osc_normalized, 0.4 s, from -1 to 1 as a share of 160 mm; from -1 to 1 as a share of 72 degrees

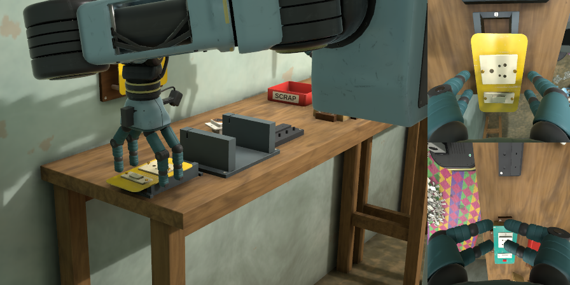R 394 -432 144, 0 0 -100, 100 0 0, 14, tips 19 -15 109, 19 15 109, -19 15 109, -19 -15 110. L 443 120 38, 0 -4 -100, -100 2 0, 94, tips 19 55 131, 19 -55 131, -19 -55 131, -19 55 131. Base. Camera -313 898 434, 59 -75 -31, -79 -62 0

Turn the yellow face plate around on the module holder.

[0.000, 0.000, 0.000, 0.000, 0.000, 0.000, 0.76, 0.000, 0.000, 0.000, 0.000, 0.000, 0.000, 0.000, 0.000, 0.000, 0.000, 0.000, 0.000, -0.001, 0.002, -0.003, 0.000, 0.000, 0.000, -0.57, 0.000, -0.034, 0.001, 0.000, 0.037, 0.003, 0.000, 0.037, 0.002, 0.000, -0.036, 0.003, 0.000, 0.000, 0.000]
